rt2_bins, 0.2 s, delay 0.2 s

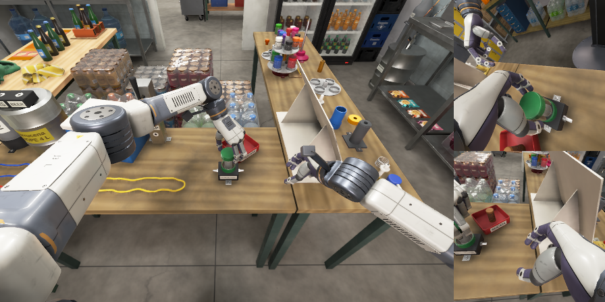R 543 -113 139, 10 49 -87, 98 -20 -1, 46, tips 15 16 125, 24 77 125, 6 77 126, -10 40 66, -21 39 60. L 609 88 117, 0 1 -100, 54 84 1, 61, tips 15 -9 124, 24 -84 125, 6 -85 126, -10 -42 60, -22 -40 55. Base. Head 10 48. Camera 128 13 662, 67 11 -74, 17 -99 0

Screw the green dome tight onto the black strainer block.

0 128 128 128 128 128 128 133 128 128 128 128 128 128 128 128 128 128 128 128 128 128 128 128 128 128 127 127 196 92 128 128 128 128 128 128 128 128 128 128 128 129 128 128 129 128 128 128 128 128
